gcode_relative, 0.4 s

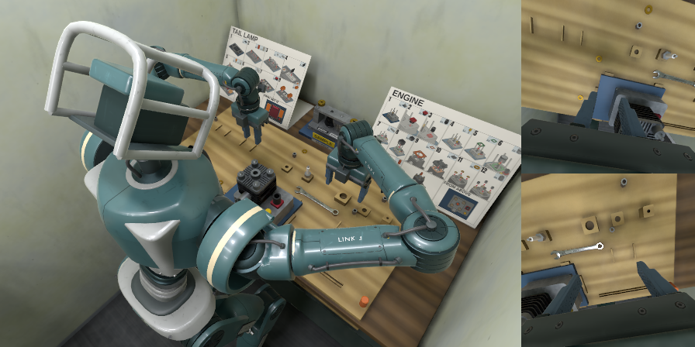R 419 -232 188, 1 0 -100, 1 -100 0, 92. L 403 102 205, 0 -1 -100, 0 -100 1, 37. Base. Camera -129 -464 947, 45 46 -77, 66 -75 -7

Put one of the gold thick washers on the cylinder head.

T2 G91 G1 X33.2 Y29.7 Z-66.3 A0.0 B0.0 C0.0 S31.9
